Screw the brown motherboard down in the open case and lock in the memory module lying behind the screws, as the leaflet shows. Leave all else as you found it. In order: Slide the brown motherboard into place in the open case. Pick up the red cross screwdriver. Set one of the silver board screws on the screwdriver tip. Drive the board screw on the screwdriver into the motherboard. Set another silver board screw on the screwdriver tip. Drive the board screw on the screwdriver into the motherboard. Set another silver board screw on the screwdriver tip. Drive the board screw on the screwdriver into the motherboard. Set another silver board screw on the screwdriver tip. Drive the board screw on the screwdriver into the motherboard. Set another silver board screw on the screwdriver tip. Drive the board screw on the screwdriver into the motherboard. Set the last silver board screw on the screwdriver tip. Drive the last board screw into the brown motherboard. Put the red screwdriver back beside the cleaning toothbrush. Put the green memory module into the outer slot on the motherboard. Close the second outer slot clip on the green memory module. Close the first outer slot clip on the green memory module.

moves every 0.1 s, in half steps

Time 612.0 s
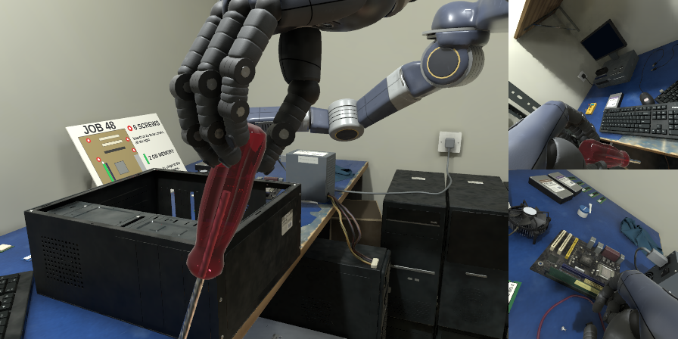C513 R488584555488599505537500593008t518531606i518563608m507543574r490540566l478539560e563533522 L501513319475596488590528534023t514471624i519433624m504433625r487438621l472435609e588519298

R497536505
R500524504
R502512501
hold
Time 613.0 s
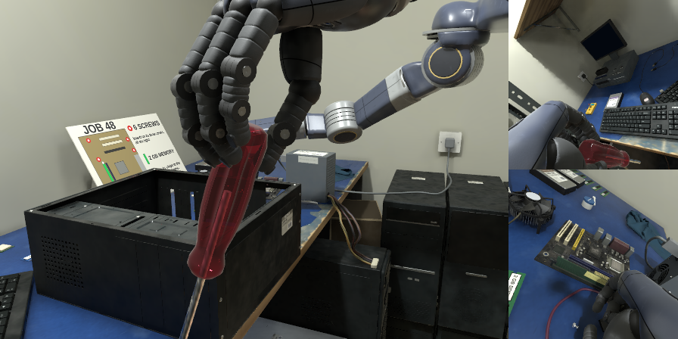C513 R486595556487599505539500592008t518531606i518563608m507543574r490540566l478539560e560534518 L501513319475596488590528534023t514471624i519433624m504433625r487438621l472435609e588519298

R495544502500504500500
R496536503
R501524503
R504512500
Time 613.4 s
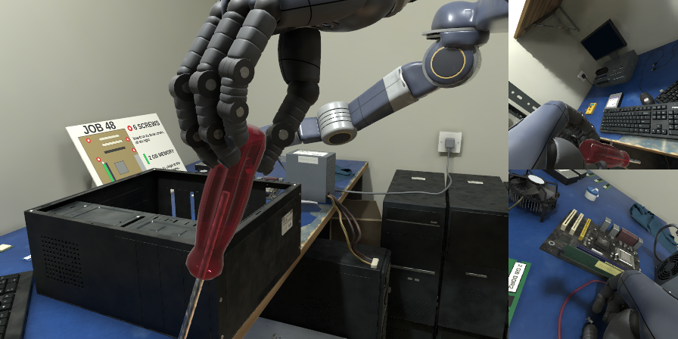C513 R485603557488599506540500591008t518531606i518563608m507543574r490540566l478539560e556534513 L501513319475596488590528534023t514471624i519433624m504433625r487438621l472435609e588519298

hold
hold
hold
R502500501 Lt505462482m501516493
R502502501
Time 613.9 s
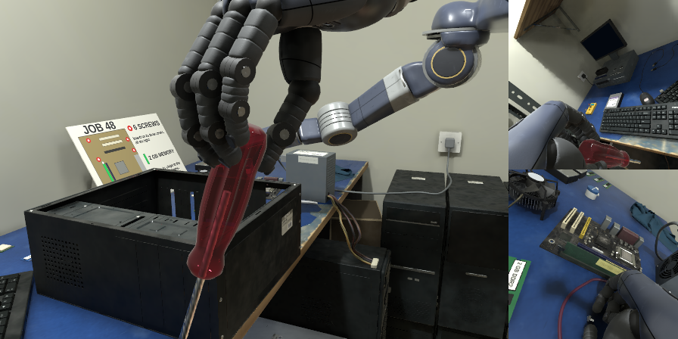C513 R485604557488599506540500591008t518531606i518563608m507543574r490540566l478539560e555534513 L501513319475596488590528534023t514471624i519433624m504433625r487438621l472435609e588519298

hold
R503502499
hold
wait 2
Rt499505500i500495500
